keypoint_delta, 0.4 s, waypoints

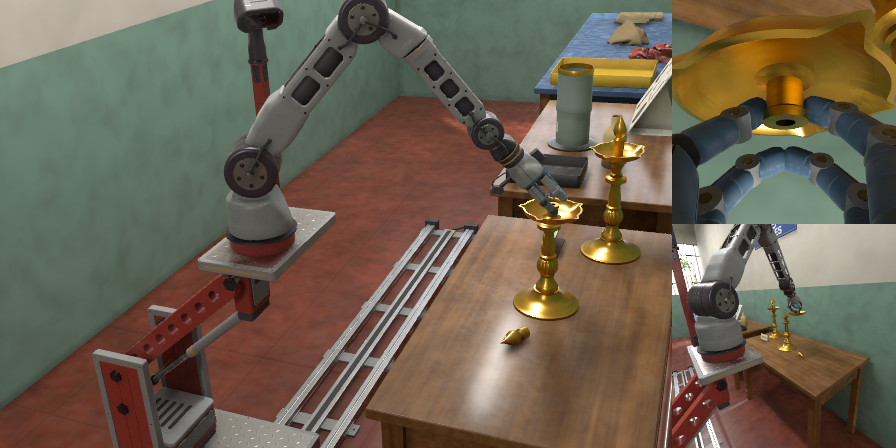R 468 757 1724, 67 74 -2, 2 1 100, 20, tips 19 -17 147, 18 19 147, -18 5 141, -18 -5 141. Base. Camera 1844, -3 41 91, 100 7 0

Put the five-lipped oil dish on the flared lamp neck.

R507442531503500522500499493t500526487i498461478m500479488r500521488 B500500500
